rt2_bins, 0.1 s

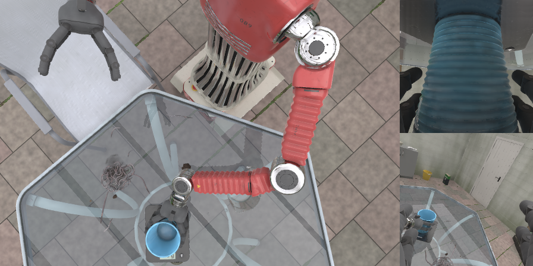R 518 -70 542, 68 72 -11, 69 -59 42, 126, tips 18 -74 147, 18 74 147, -18 74 147, -18 -74 147. L 735 369 96, 81 40 -44, -44 90 0, 110, tips 18 63 147, 18 -62 147, -18 -64 147, -18 64 147. Camera 445 248 1164, -5 -6 -100, -74 67 -1

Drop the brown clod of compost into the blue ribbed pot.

0 128 128 128 128 128 128 0 128 128 128 128 128 128 128 128 128 128 128 128 128 128 128 128 128 128 25 128 130 128 128 126 128 128 126 128 128 130 128
